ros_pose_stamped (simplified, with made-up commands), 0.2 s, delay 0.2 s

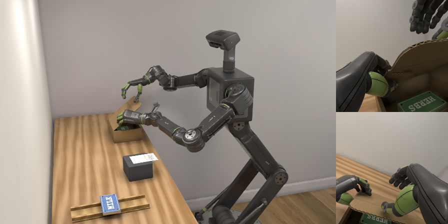R 538 -161 220, 41 26 -87, 91 -5 41, 46, tips 15 16 124, 21 77 125, 4 77 125, -12 78 122, -27 80 109. L 588 -106 114, 44 -68 -59, -79 1 -61, 3, tips 15 -40 123, 21 -57 124, 3 -59 126, -13 -60 121, -27 -56 109. Base. Camera 766 1898 840, -20 -93 -32, -98 22 -2
right_pose: {position: {x: 0.5376, y: -0.1611, z: 0.2200}, orientation: {x: 0.681, y: 0.688, z: 0.245, w: 0.055}}
right_gripper: {position: 0.0465}
right_thumb: {thumb_x: 0.0153, thumb_y: 0.0160, thumb_z: 0.1245}
right_index: {index_x: 0.0206, index_y: 0.0775, index_z: 0.1251}
right_middle: {middle_x: 0.0040, middle_y: 0.0774, middle_z: 0.1251}
right_ring: {ring_x: -0.0124, ring_y: 0.0780, ring_z: 0.1220}
right_little: {little_x: -0.0275, little_y: 0.0800, little_z: 0.1090}
left_pose: {position: {x: 0.5885, y: -0.1061, z: 0.1137}, orientation: {x: 0.537, y: -0.712, z: 0.452, w: 0.034}}
left_gripper: {position: 0.0031}
left_thumb: {thumb_x: 0.0146, thumb_y: -0.0398, thumb_z: 0.1232}
left_index: {index_x: 0.0208, index_y: -0.0567, index_z: 0.1239}
left_middle: {middle_x: 0.0031, middle_y: -0.0593, middle_z: 0.1259}
left_ring: {ring_x: -0.0127, ring_y: -0.0602, ring_z: 0.1213}
left_little: {little_x: -0.0272, little_y: -0.0557, little_z: 0.1091}
base: {forward: 0.0000, left: 0.0000, turn_left: 0.000}

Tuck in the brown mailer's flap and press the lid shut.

right_pose: {position: {x: 0.5152, y: -0.1618, z: 0.1873}, orientation: {x: 0.681, y: 0.688, z: 0.244, w: 0.055}}
right_gripper: {position: 0.0466}
right_thumb: {thumb_x: 0.0154, thumb_y: 0.0156, thumb_z: 0.1244}
right_index: {index_x: 0.0206, index_y: 0.0776, index_z: 0.1251}
right_middle: {middle_x: 0.0041, middle_y: 0.0776, middle_z: 0.1251}
right_ring: {ring_x: -0.0124, ring_y: 0.0783, ring_z: 0.1220}
right_little: {little_x: -0.0275, little_y: 0.0798, little_z: 0.1090}
left_pose: {position: {x: 0.5878, y: -0.1066, z: 0.1106}, orientation: {x: 0.542, y: -0.711, z: 0.446, w: 0.041}}
left_gripper: {position: 0.0000}
left_thumb: {thumb_x: 0.0266, thumb_y: -0.0718, thumb_z: 0.1053}
left_index: {index_x: 0.0206, index_y: -0.0510, index_z: 0.1217}
left_middle: {middle_x: 0.0041, middle_y: -0.0449, middle_z: 0.1202}
left_ring: {ring_x: -0.0117, ring_y: -0.0542, ring_z: 0.1193}
left_little: {little_x: -0.0273, little_y: -0.0556, little_z: 0.1091}
base: {forward: 0.0001, left: 0.0001, turn_left: 0.000}
